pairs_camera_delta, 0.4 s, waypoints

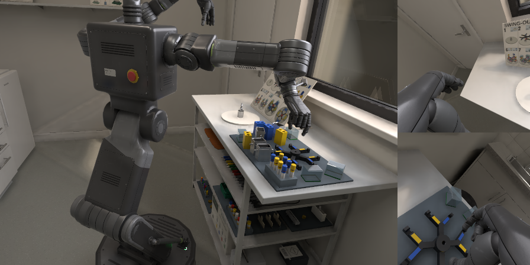R 401 -12 1053, -5 91 41, 46 39 -80, 35, tips 15 12 125, 15 81 125, 6 44 74, -10 40 66, -21 39 60. L 45 -554 1309, -4 91 41, -43 36 -83, 96, tips 15 12 123, 21 -106 124, 4 -106 125, -13 -107 122, -28 -104 102. Base. Camera 1367, 4 -91 -41

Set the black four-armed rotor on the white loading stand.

R: position x=+3 y=+69 z=+15 rotation rx=-0.9 ry=+12.6 rz=+5.4 grip=+1 thumb thumb_x=+0 thumb_y=+0 thumb_z=+0 index index_x=+0 index_y=+0 index_z=+0 middle middle_x=+0 middle_y=+0 middle_z=+0 ring ring_x=+0 ring_y=+0 ring_z=+0 little little_x=+1 little_y=+0 little_z=+0 | L: position x=+0 y=+0 z=+0 | base forward=+0 left=+0 turn_left=+0.0
